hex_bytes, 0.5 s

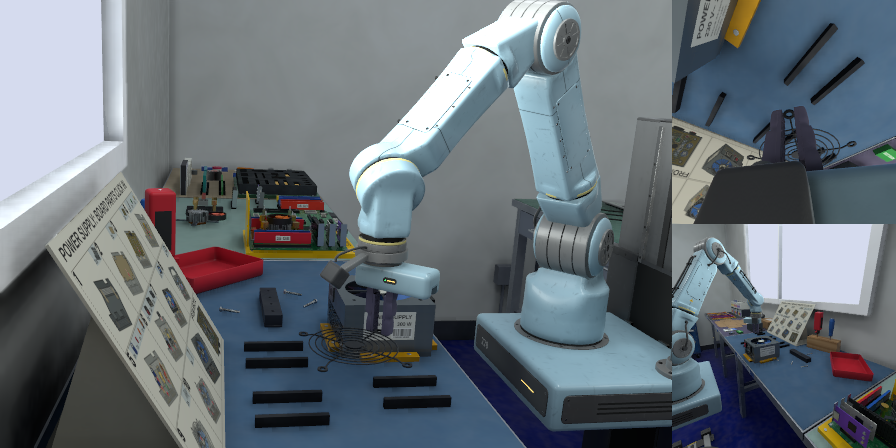R 72 318 847, 0 100 0, 87 0 -50, 11. Base. Camera 411, 1 21 98, 100 -6 0

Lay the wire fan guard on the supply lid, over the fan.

D8F64D70F8017F3896FFF800800800
